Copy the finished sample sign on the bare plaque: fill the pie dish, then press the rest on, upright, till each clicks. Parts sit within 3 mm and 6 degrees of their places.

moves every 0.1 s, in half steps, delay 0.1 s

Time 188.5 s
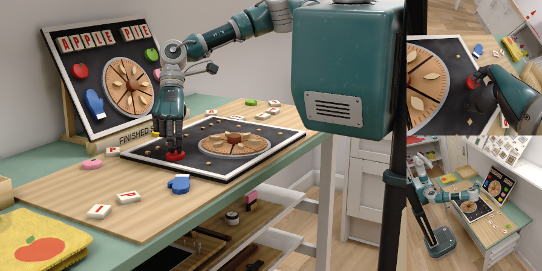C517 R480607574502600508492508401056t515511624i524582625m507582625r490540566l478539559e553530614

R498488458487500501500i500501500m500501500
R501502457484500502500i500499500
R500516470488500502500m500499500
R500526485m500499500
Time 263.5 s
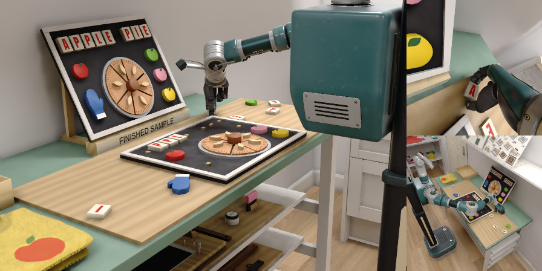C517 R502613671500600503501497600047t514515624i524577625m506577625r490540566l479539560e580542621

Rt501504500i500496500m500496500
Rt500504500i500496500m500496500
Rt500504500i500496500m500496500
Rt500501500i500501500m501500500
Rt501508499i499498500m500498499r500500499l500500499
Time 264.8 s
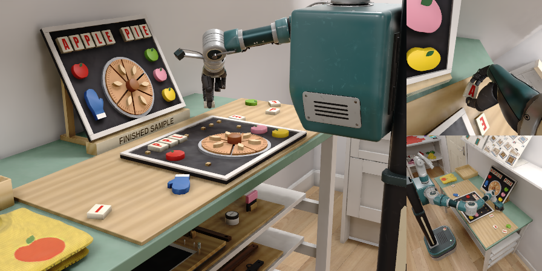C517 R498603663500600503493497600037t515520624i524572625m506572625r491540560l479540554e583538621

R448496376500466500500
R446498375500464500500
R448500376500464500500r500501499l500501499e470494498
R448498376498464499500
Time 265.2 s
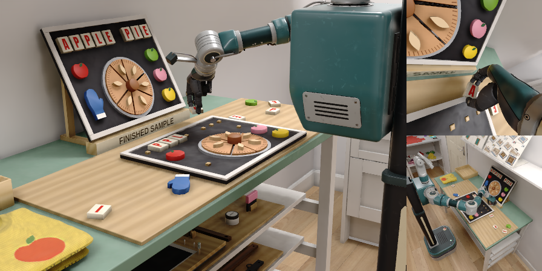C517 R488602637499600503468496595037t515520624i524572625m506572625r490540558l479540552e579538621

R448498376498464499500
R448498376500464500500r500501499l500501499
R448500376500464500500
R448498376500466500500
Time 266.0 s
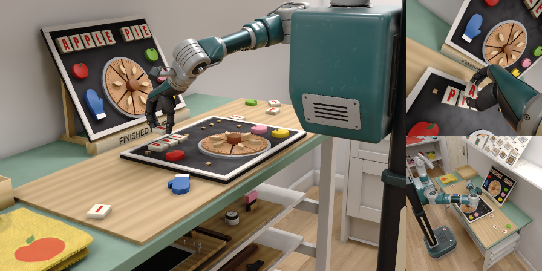C517 R466602587499600503426497567037t515520624i524572625m506572625r490542556l478542551e555539615

R465512414499476502500
R481522451500486500500
R493520480500494500500
R498510490
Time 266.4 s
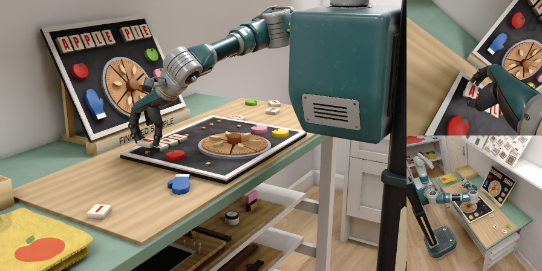C517 R461606574498600502418497557037t515520624i524572625m506572625r490542556l478542551e547541611

hold
R500500496
hold
hold
hold
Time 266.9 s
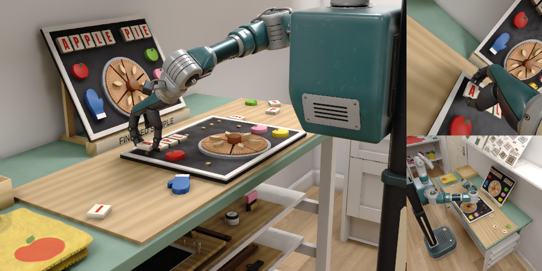C517 R461606574498600502418497557037t515520624i524572625m506572625r490542556l478542551e547541611

R502504496t503520495m499490497r499501500
R500510494
R500512494
R502508496
R501506498
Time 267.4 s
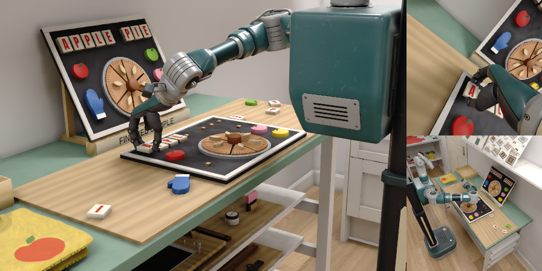C517 R461608573498600502418497557037t516520624i524572625m506572625r490543556l478542551e547543611

R501508498
R501510498
R501512498t501520495m500491497
hold
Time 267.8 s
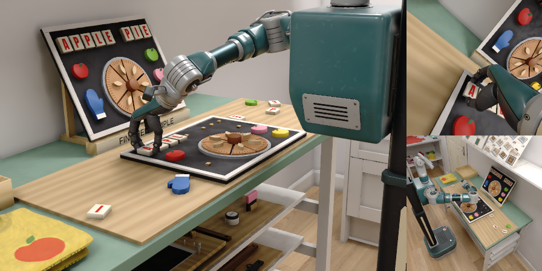C517 R461610574498600502418497557037t516520624i524572625m506571625r490543556l478542551e547543611

hold
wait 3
R502502496t500510498i499495499m500496499
R502498496502500501500t501500500i500500501m500499500
Rt500499500i500501500m500501500
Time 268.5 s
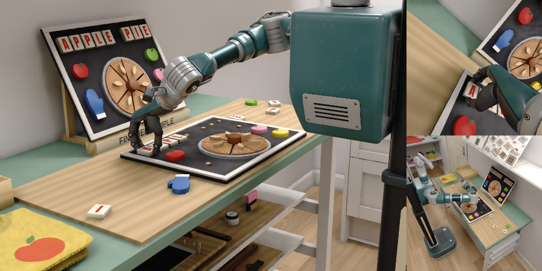C517 R461610574498600502418497558038t516519624i524572625m506572625r490543556l478542551e547543611

Rt500499500i500501500m500501500
R503498497t500499500i500502500m500502500
R503494497t500498500i500503500m500503500
R502486496t500495500i500507500m500507500r500499502l501498502
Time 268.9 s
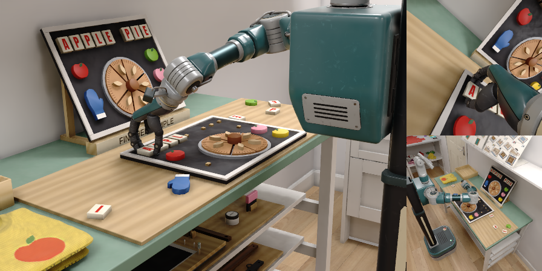C517 R461610573498600503418496557042t516517624i524575626m506574625r490543556l478542551e547543611

R502480496t499497500i500505499r500498506l501498503
R508478490497500497500m500503500r500499505l501498506
R520480484492500492500
R529488477490500487500r500500502l500499503
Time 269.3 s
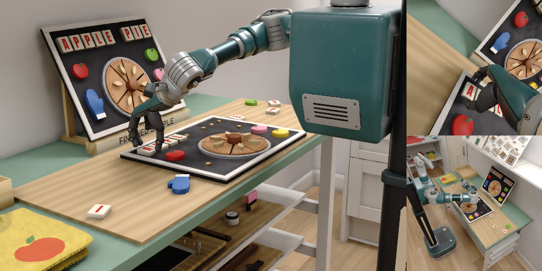C517 R463606572499600501418499558051t515514624i524580625m506580625r490541561l479539556e548541611

R532498476489500485500r500500502l500500502
R519508480r500500502l500500502
R508516490r500500502
R502524496e495506496
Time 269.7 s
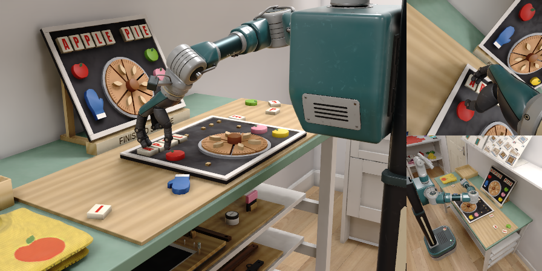C517 R468606569507600495419508558051t515514624i524580625m506580625r490541564l478539559e548541612

R501528498r500499501
R503530497i500501501m501501501r500499501
R504526495498500495500m501503501
R506506496i500503502m501504502
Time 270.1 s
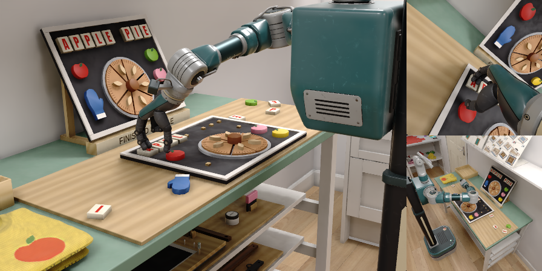C517 R467607569504600496418505558049t515514624i524577624m506577624r490540565l478539559e548541611

R503490497498500495500
R488488508504500502500i500503501m501504501
R473490519511500511500m500502500
R470502520512500514500i500500499m500499499
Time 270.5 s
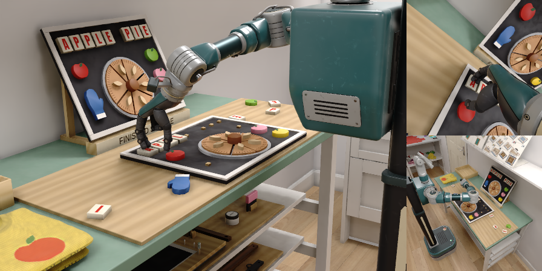C517 R465606570504600498419504558052t515514624i524581626m507582626r490540566l478539559e547540611

R479514515509500510500i500499499
R489526506504500506500
R498528499m500499500
R501518498
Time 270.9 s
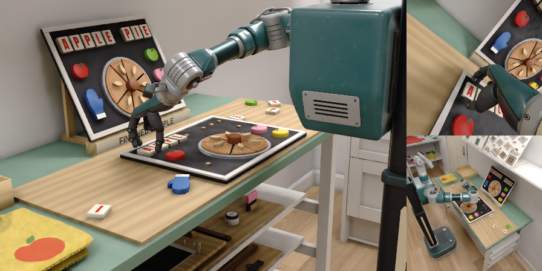C517 R461609573497600502418496558051t515514624i524580625m507580625r490540566l478539559e547543611

R501506498
hold
hold
R501502498t500505500i500495500m500496500
R501498498
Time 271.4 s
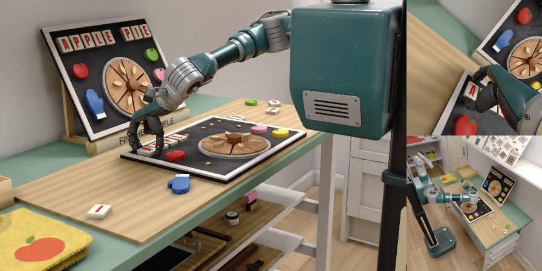C517 R461610573497600502418496558051t515514624i524580625m507579625r490540566l478539559e547543611

Ri500495500m500496500
Rt500504500i500495500m500496500
Rt500504500i500496500m500496500
Ri500501500m500496500
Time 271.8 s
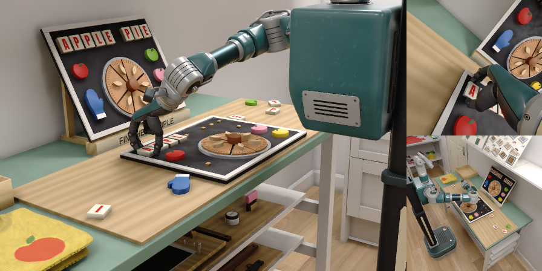C517 R461610573497600502418496558041t515518624i524574625m507574625r490540566l478539559e547543611

Ri500498500m500499500
Rt501514497i499492498m499494498r500500498l501500499
R501498498t502524494i499486497m499489496r500500497l501500497
R501496498t502527493i498485497m499487496
R501492498t502528492i498485497m500486496r500500497l501500497
R501490498r500500497
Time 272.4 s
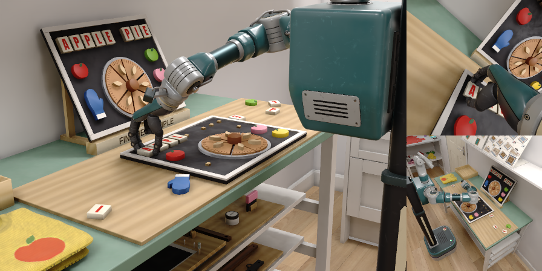C517 R461610573497600502418496558037t515521624i524572625m506572625r490540563l479539557e547543611

Ri499485496l501501498
Rr500501497l500500498
hold
Rr500501497l500501498
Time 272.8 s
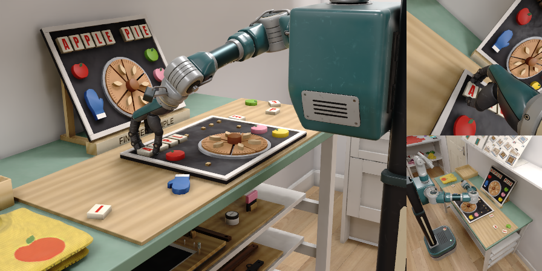C517 R461610573497600502418496558036t515521624i524572625m507572625r490540560l479540554e547543611

Rt501521495i499489498m499490497l500501499
R502496496t500507499i499496499m500496499r500500501
Rt500499500i500501500m500501500l500499501
R502498496t500499500i500501500m500501500
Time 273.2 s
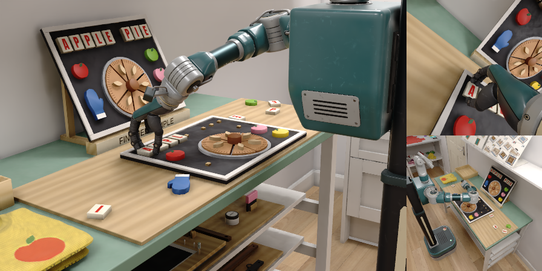C517 R461609573497600502419496558039t515519624i524573625m507573626r490541559l478540553e547543611

Rt500499500i500502500m500502500
Rt500498500i500502500m500502500
R501498498t500494500i500505500m500505500r500500501l501500501
R501480498t500495500r500500503l501499502
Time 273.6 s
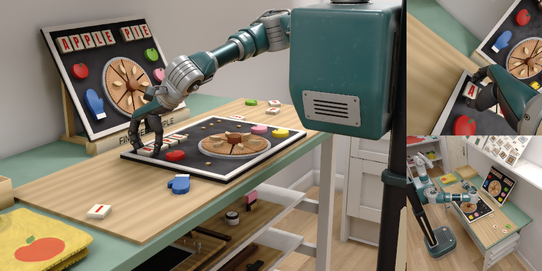C517 R461609573497600502418496558045t515516625i524577626m506576626r490541559l479539553e547542611

R500464494t500497500r500500504l501499503
R495466470500496500500l500501504
R489482439500492500500r500500502l500501503
R480494403500486500500t500501500r500500502l500500503
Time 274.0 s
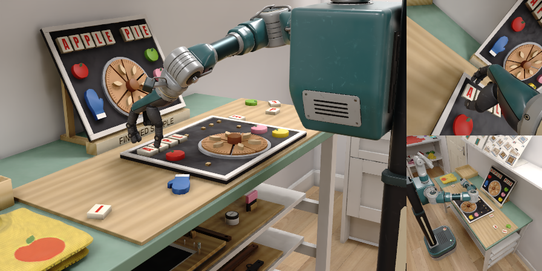C517 R460603568497600502417496556051t515513624i524579626m506579626r490541563l479539558e544540609

R475498379500484500500r500500502
R473500367501482498500r500500502l500500501
R473500367500482500500
R473500367500482500500
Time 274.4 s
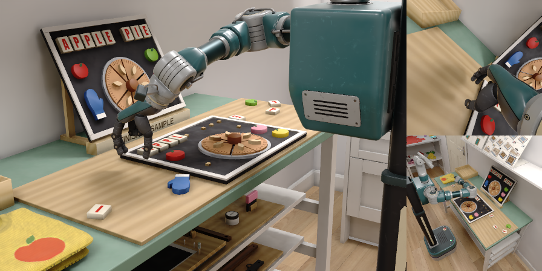C517 R455603542497600502411496545050t515514625i524579626m506579626r490541566l479539560e528541597

R473498367498482499500
R474498366498482499500
R476500366500482500500e444528416
R475502368500482500500e453564409
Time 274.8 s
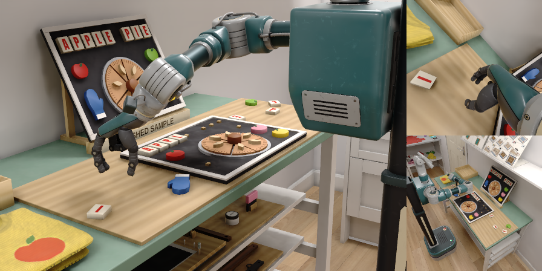C517 R450603515497600501406497533050t515514625i524579626m506579626r490541566l479539560e514544580

R474502374500482500500e462566408
R481504405499488502500
R490508442499492502500
R496508474
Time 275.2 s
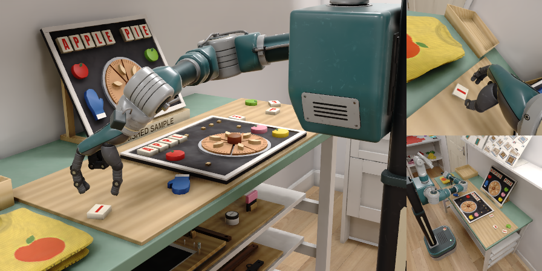C517 R446604495497600501403497525050t515514625i524579626m506579626r490541566l479539560e509552567

R500504489
hold
R503500499
hold
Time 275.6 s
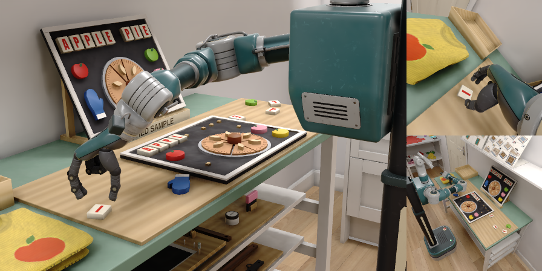C517 R446605493497600501403497524050t515514625i524579626m506579626r490541566l479539560e508552564

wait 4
R502500501
hold
hold
hold
R505514498t500503500i499498500m500498500e506526500
R508530497502498501500t501511498i499494499m500494498r500500498l500500499e510544498
R507538499t500504499i500498499m500497499r500499500l501500500e510542498
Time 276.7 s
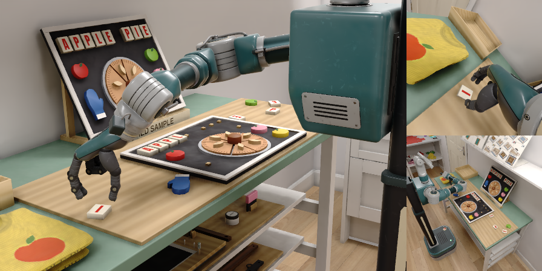C517 R446607493497600501403497523047t515516624i524578625m506578626r490541566l479539560e509557564

R503534499t500498500i500501500m500501500
R501526498i500502501r500500501l500500501
R503518499
R502510501
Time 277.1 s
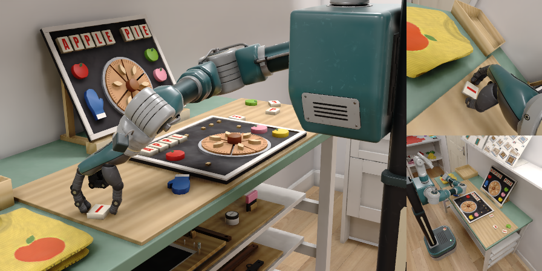C517 R446613493497600501403497523045t515517624i523578626m506577625r490540566l479539560e510560563

R502510501
Rt500498501
hold
Rt500502501i500497500m500497500
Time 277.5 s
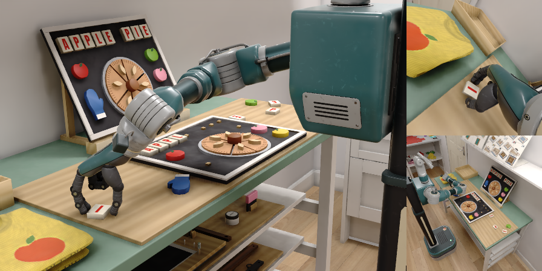C517 R446613493497600501403497523045t515518624i523577626m506577625r490540566l479539560e510560563

R503504499t500504500i500494499m500495500
R503500499t500504500i500494500m500495500
R503498499t500504500i500495500m500495500
Rt500505500i500496500m500495500
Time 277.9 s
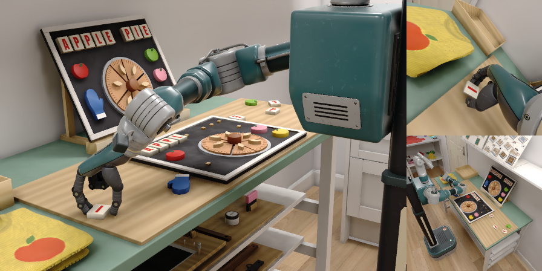C517 R447612493497600501403497523036t515520624i523571626m506572625r490540566l479539560e510560563

Rt500505500i500495500m500495500
Rt500505500i500495500m500495500
Rt500503499i500499499m500499499
Rt501511497i500496498m500496498r500500498l500500498
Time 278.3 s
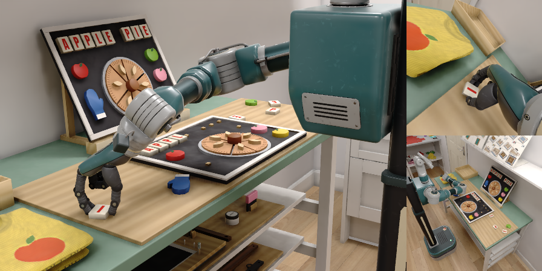C517 R447612493497600501403497523031t515522625i524568626m507568626r490540566l479539560e510560563

Rt501519495i499493498m499493497r500500497l501500497
Rt501520495i499491498m499491497r500500497
R501496498i499490498m499490497r500500497l501501497
R501478498r500500497
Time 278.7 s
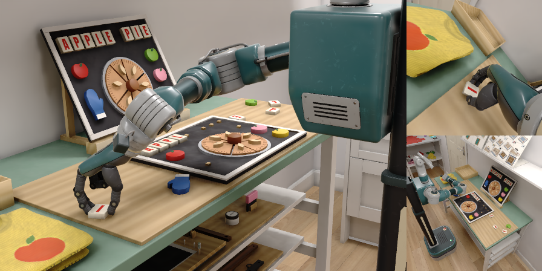C517 R447612493497600501403497523029t515524624i524568625m506568625r490540563l479539557e510560563

R502458501500502500500t502519495r500500497l500500498
R508446516500508500500r500500497l500500498
R517446537500516500500
R534460575500530500500m500491497r500501497l500501498e520494552
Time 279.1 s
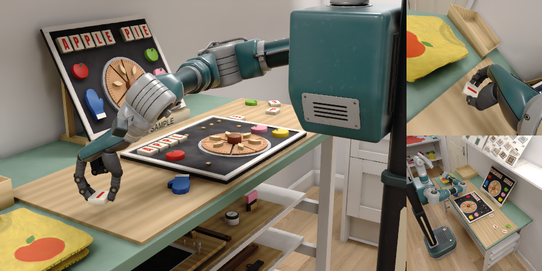C517 R448603496497600501404497528029t515524624i524568625m506568625r491540559l479540554e509555566

R547476606500542500500e532498570
R554490625500550500500e534468579
R554494629500554500500r499501499l500501498e536448580
R555498627501554498500e538442575
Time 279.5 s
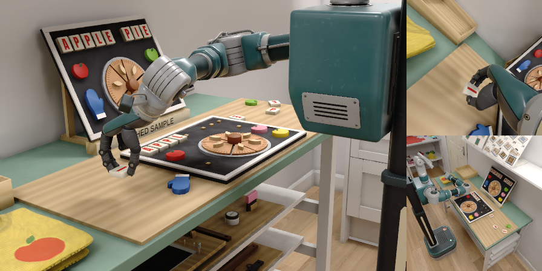C517 R456600517497600502416496554029t515524624i524568625m506568625r491541557l479541552e514553577

R554500625501554498500e544452571
R553500626501552498500r500502499e548450566
R555502627502552496500e554452564
R553500626502554496500
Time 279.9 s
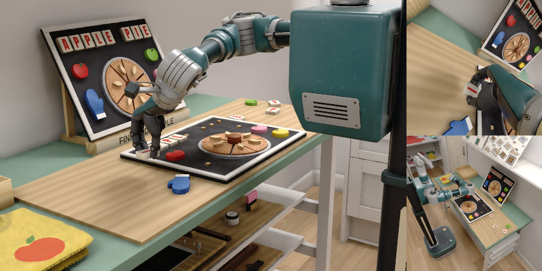C517 R468600547498600502445497584029t515524624i524568625m506568625r490543556l478542551e526540596

R553500626501554498500
R554502625501554498500
R553500626501554498500
R552500626503552499500
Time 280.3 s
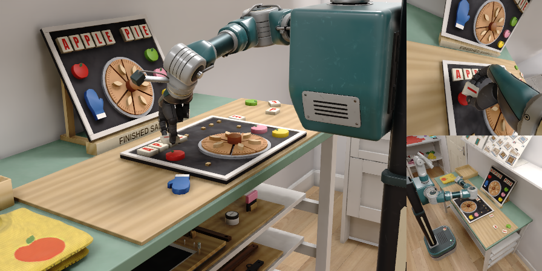C517 R478600570499600503476497597029t515524624i524568625m506568625r490543556l478542551e537539605

R554500625503552499500
R554500625501552498500
R552500624501552498500
R552500624503552499500
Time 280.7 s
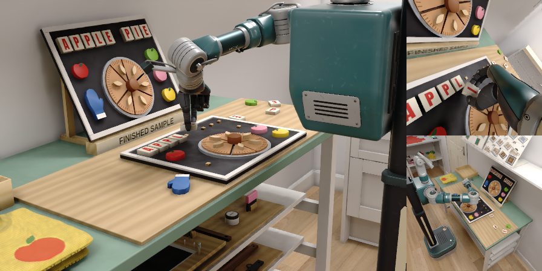C517 R490600600501600503518497598029t515524624i524568625m506568625r490543556l478542551e556539615

R552500624503552499500
R552504624503554499500
R548510618500550500500
R535524582500534500500
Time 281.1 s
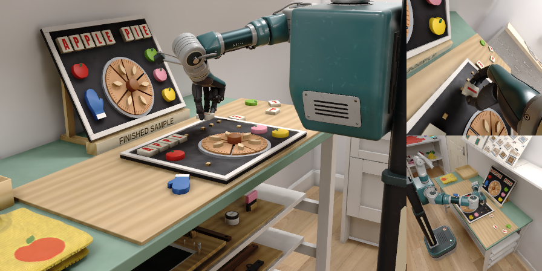C517 R499601623503600503549496587029t515524624i524568625m506568625r490543556l478542551e564539618

R519532543502518501500
R508526512503506499500
R502512501503502499500
hold
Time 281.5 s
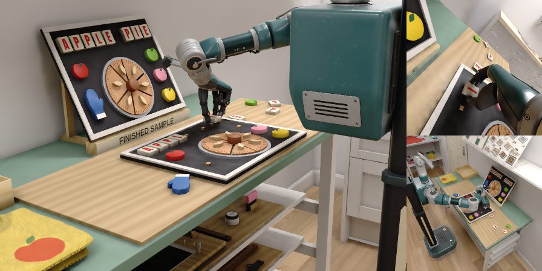C517 R503606632503600503559496580029t515524624i524568625m506568625r490543556l478542551e568541619

R501500498
hold
hold
R499498497i498490497
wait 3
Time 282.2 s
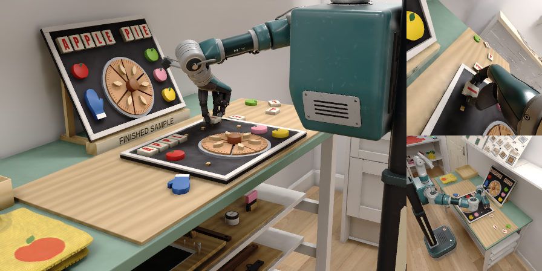C517 R503606632503600503559496580029t515524624i523567625m506568625r490543556l478542551e567541619

hold
hold
R501496498
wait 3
R498502495499498502500
R496506494e494492500
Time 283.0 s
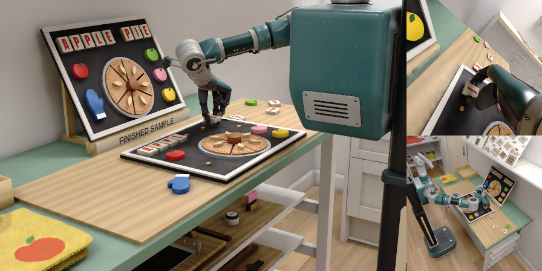C517 R503606632503600503559496580029t515524624i523567625m506568625r490543556l478542551e567541619

R496506494500498500500e492486499
R497504497500498500500e492488499
R501504498
R503508499
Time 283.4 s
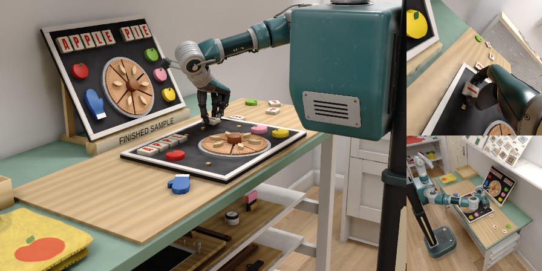C517 R502608632503600503558496581029t515524624i523567625m506568625r490543556l478542551e566539619

R502510496
R500510496
R499506497
R501502498t500519495
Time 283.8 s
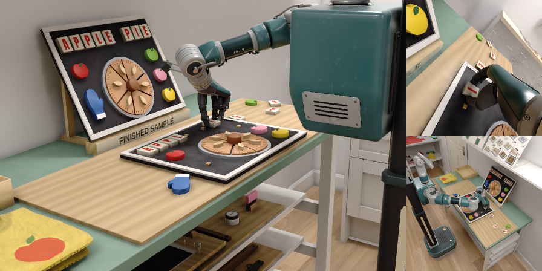C517 R502610632503600502558496581029t515524624i523567625m506568625r490543556l478542551e566540618

hold
hold
R501500498
hold
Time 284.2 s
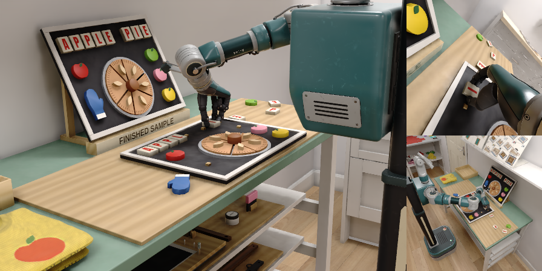C517 R502610632503600503558496581029t514524624i523567625m506568625r490543556l478542551e566540618

hold
Rt501510498i500495499m500495498
R502498496502500501500t501500500i500500501m500499500
R500496496t500499500i500501500m500501500
Rt500499500i500501500m500502500
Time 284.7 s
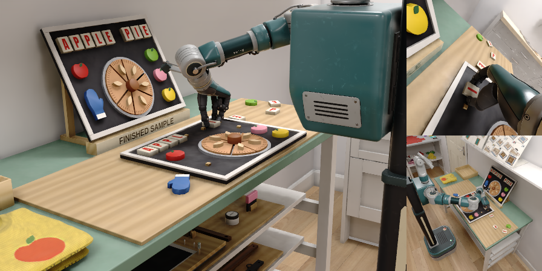C517 R502610632502600503558496581031t515522624i523568626m506569625r490543556l478542551e566540618

Rt500499500i500502500m500502500
R500494496t500498500i500503500m500502500
R500486496t500495500i500506500m500505500r500498504l500499503
R500478496499500502500t500497500
